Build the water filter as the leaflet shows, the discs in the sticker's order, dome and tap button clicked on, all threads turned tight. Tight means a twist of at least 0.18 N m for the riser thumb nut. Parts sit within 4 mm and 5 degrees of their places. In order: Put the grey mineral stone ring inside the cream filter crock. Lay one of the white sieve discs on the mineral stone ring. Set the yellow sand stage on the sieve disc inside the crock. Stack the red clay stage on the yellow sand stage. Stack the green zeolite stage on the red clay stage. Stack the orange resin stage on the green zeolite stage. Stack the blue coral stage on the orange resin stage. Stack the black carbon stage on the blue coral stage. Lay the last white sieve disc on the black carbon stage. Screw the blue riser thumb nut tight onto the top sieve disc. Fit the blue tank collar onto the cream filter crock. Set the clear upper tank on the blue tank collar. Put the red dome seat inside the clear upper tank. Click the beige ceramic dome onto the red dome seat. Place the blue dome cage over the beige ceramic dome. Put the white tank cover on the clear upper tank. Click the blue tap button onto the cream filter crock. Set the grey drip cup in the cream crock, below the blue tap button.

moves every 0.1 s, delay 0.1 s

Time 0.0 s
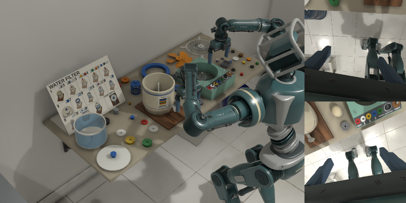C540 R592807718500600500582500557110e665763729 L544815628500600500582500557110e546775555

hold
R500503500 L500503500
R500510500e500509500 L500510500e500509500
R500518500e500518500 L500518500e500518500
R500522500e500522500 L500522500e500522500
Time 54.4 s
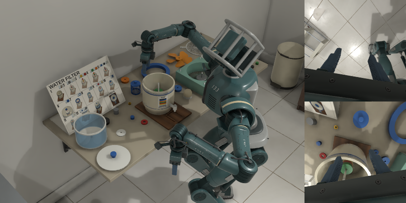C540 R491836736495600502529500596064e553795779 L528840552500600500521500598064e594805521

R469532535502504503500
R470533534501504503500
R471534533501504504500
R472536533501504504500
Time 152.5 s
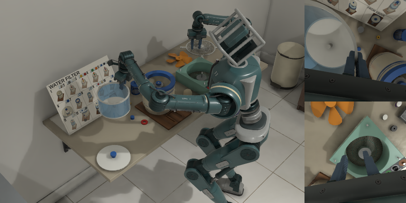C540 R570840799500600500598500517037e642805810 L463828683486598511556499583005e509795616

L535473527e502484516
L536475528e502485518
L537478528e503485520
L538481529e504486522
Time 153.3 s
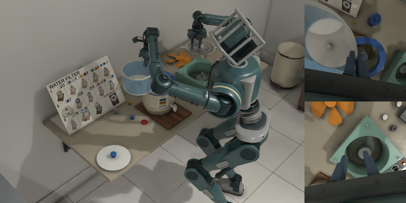C540 R570840799500600500598500517037e642805810 L495810709486598510556500583005e512782633

L540502531
L538506530
L535508527
L527507520
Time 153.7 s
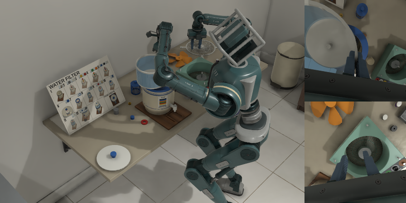C540 R570840799500600500598500517037e642805810 L514811724486598510556500583005e516780648

L518505513e506496513
L508503506
L502500502
hold
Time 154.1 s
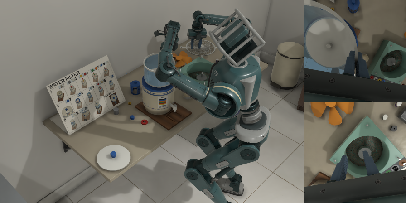C540 R570840799500600500598500517037e642805810 L521813729486598510556500583005e518779652

hold
L499503499497500502500
L498507499495500503500
L498509500
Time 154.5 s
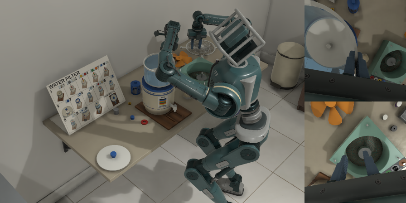C540 R570840799500600500598500517037e642805810 L520814729485598509556501583005e518779652

L499509500
L500506500499500501500
hold
hold
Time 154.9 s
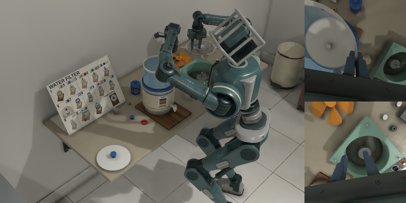C540 R570840799500600500598500517037e642805810 L520818729483598506556504582005e518781653

hold
L500499499
L500500499
L500501499
L499503500500500500515
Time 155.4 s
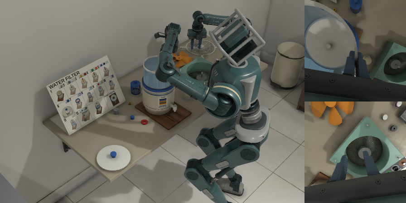C540 R570840799500600500598500517037e642805810 L520818729483598506556505582005e518781653

hold
L500501500
hold
L500498500
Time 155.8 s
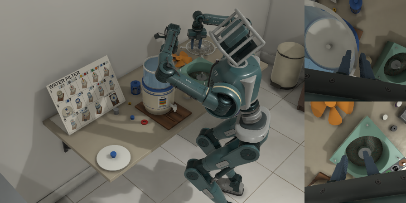C540 R570840799500600500598500517037e642805810 L520819729483598506556504582020e517781653

L500489500
L500477499
L499469498500502500500e508482499
L495466495500503500530e510475494
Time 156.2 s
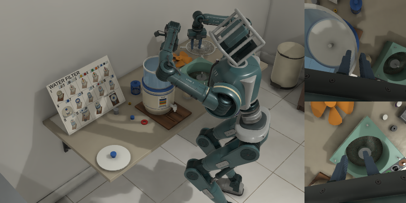C540 R570840799500600500598500517037e642805810 L520814729483598506556505582020e518779654

L486469484501505500500e503481483
L477473472501507500500e496489471
L471480464501508500500e495489462
L469486461501509501500e495493459
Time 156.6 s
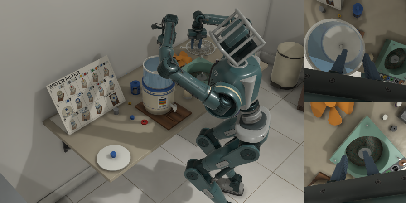C540 R570840799500600500598500517037e642805810 L514800722484598508563504578043e520771646

L469493460501509501500e492503459
L469500459501509500500e491510460
L470507458501509500500
L472513459501509500500
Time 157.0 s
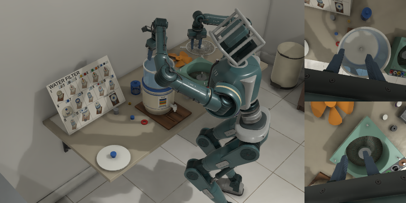C540 R570840799500600500598500517037e642805810 L499797703485598513574502567050e516773624

L475520461500509500500
L478528464500509500500
L483536469501509500500
L488542473501508500500e501525466
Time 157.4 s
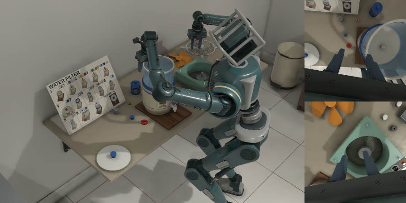C540 R570840799500600500598500517037e642805810 L489805688487598516582502558050e514781612

L494546479501508500500e503524470
L498549486501509501500e502527476
L501551491501509500500e501531481
L504552494501509500500e502528484
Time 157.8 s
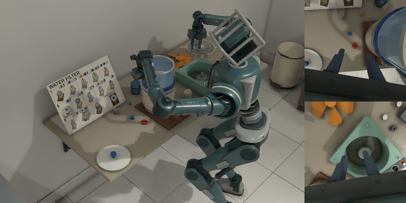C540 R570840799500600500598500517037e642805810 L486828678489597520589501545050e514796597

L506552498501509500500
L507551501501509500500
L507552503501509500500
L507552504501509500500
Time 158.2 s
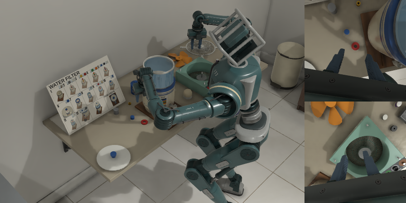C540 R570840799500600500598500517037e642805810 L488848677492597522594500534050e515804593

L505549505501508500500
L504544506501507500500e500515501
L502535505501506500500
L500523503501504500500
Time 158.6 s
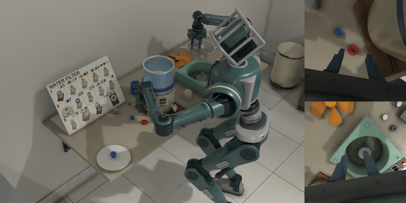C540 R570840799500600500598500517037e642805810 L490870679495597524598500522050e515813593

L499512501501502500500
hold
L500500499
hold
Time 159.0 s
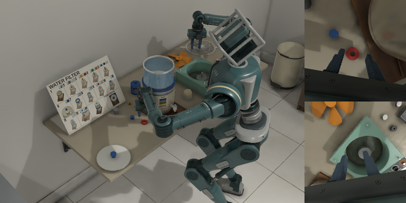C540 R570840799500600500598500517037e642805810 L490877680496597526598500517050e515816594

L500501500
L499508500
L498517499
L498521499
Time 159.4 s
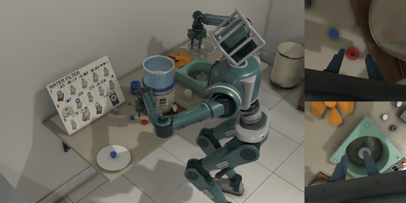C540 R570840799500600500598500517037e642805810 L490878680495597526598500518050e515817594

L499520499
L499516499
L500512500
L500507500
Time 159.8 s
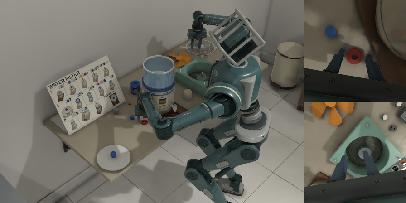C540 R570840799500600500598500517037e642805810 L490886679496597526598500518050e516820594

hold
hold
L500500500500500500496
hold
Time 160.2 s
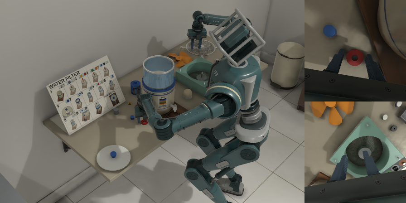C540 R570840799500600500598500517037e642805810 L490888679495597526598500518050e516821595

L500500500500500500496
hold
L500500500500500500496
hold
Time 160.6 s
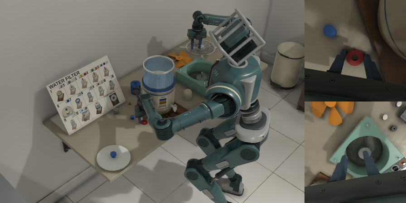C540 R570840799500600500598500517037e642805810 L490888679495597526598500518040e516821595

L500500500500500500496
hold
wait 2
L500488500500499500506
L499474499500498500500
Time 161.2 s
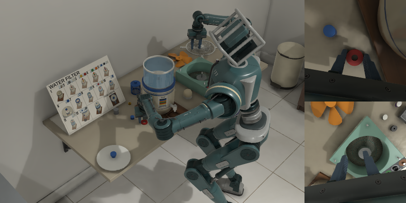C540 R570840799500600500598500517037e642805810 L490888679496597526598500518039e516821595

L498460497500495500500
L497452495499492500500e500478494
L496447495499491500500e500476495
L496446496500491500500e500477497
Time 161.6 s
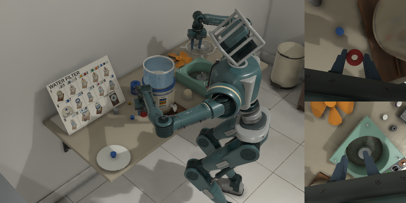C540 R570840799500600500598500517037e642805810 L488866677492597525596500528039e516812592

L496446496500490499500e500477500
L496445497500490499500e499478503
L497446500500490500500e499478504
L498447502500490500500e498476509
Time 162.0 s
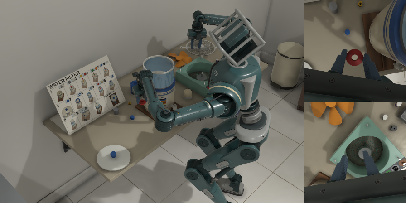C540 R570840799500600500598500517037e642805810 L487842676489597524591500542039e516802593

L500446504499491500500
L502446507499491500500
L505448512500490500500
L508451518500490500500
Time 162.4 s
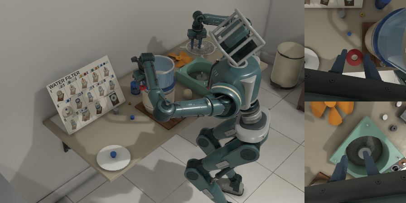C540 R570840799500600500598500517037e642805810 L488818680486597521583500555039e514791599

L513457526500491500500
L518465534500491500500e500471533
L523478540500490500500
L527491543500490500500
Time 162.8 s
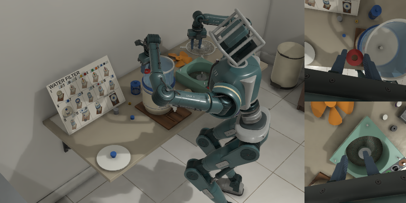C540 R570840799500600500598500517037e642805810 L496803694483597519574500567039e514779614

L529502542500491500500
L527509538501492500500
L522510529501494500500
L515508519500496500500
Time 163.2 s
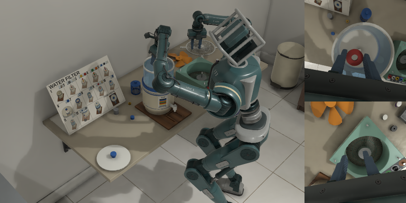C540 R570840799500600500598500517037e642805810 L506805709481597517566500575039e514776626

L507504509500498500500
L502502503
hold
hold
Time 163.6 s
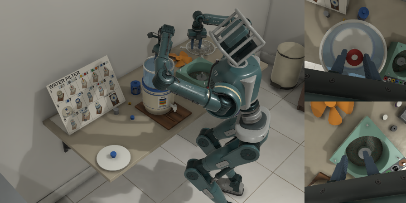C540 R570840799500600500598500517037e642805810 L509807712480597516564500577039e514776632

L499510500
L499522499e496509495
L499533499e495512494
L500538500
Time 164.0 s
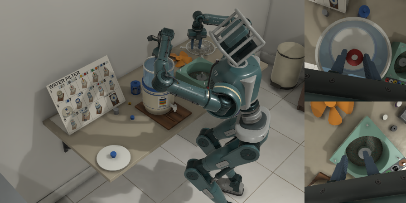C540 R570840799500600500598500517037e642805810 L509813712480597516564500577039e514778631

L501537500
L500530500
L500520500
L500513500
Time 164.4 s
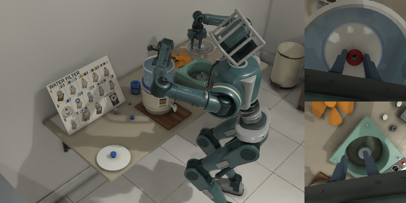C540 R570840799500600500598500517037e642805810 L509828712480597516564500577039e511786629

L500509499
L500509499
L500511500
L500511500
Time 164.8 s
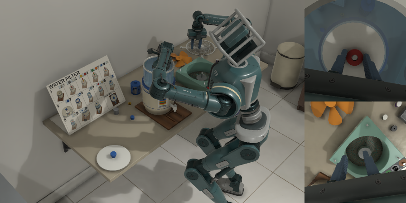C540 R570840799500600500598500517037e642805810 L509832712480597516564500577039e510788629

L500507500
hold
hold
hold
L500500500500500500511
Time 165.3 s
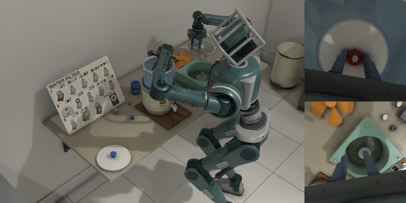C540 R570840799500600500598500517037e642805810 L509835712480597516564500577039e510789629

hold
hold
hold
R499502494500501500525 L500494500
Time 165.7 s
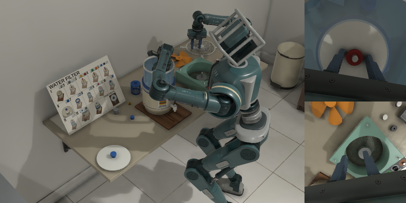C540 R570840799500600500598500517037e642805810 L509835712480597516564500577050e510789629

R496506484500502500500 L500483500
R493510471500503500500 L500470500e505483501
R490515460500505500500 L500458500e507477502
R489518454500506500500 L500453500e508477504
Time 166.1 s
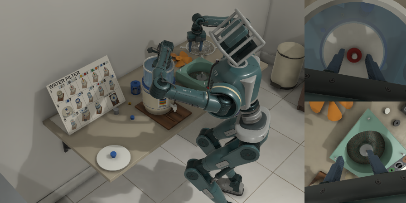C540 R568842792500600500599500515061e640805810 L509828712480597516564500577050e511785629

R487518452499506500500 L500455500e508479505
R487519451499505500500 L499460496
R488519451500506500500 L499466488499499499500
R488520451500506500500 L498475475499499498500
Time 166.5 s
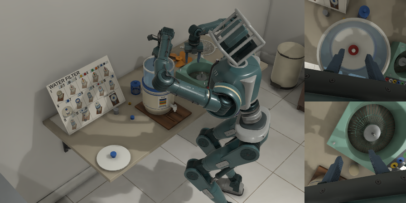C540 R562852769500600500600500505062e621802811 L509806711480597516564500577050e515775629

R489521452499506500500e452497494 L498483461498499498500
R491523454499506500500e453498491 L498493451498499497500
R493525457499506500500 L499503448498499497500e505502453
R495523464499505500500 L499512449497498497500e509502451
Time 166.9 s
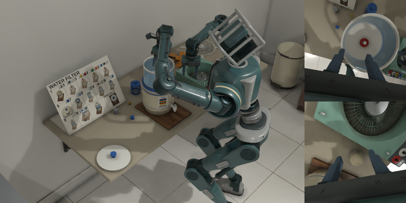C540 R558860751500600500600500497062e605801809 L508800696483598514563500578050e515775618

R498518475500503501500 L500517451497498497500e509509454
R500511486500502501500 L500521452498499497500e509517456
R500504494 L499523452498499497500
L499524453497499497500
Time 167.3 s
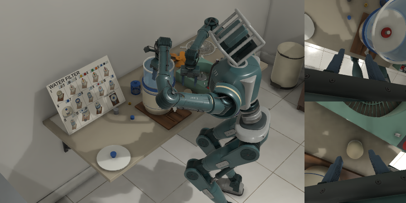C540 R557868738500600500600500491062e591803804 L508808671488599510561499579050e520782593

L499525454497499497500
L498526455498499497500
L497526455498499497500
L497526455497499497500
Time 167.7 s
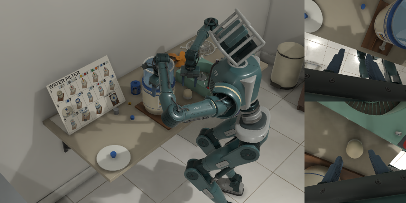C540 R557868738500600500600500491062e591803804 L507819651492599507560499580050e528792576

L497526454497499497500
L496525454497499497500
L495525454498498498500
L495523455498498498500
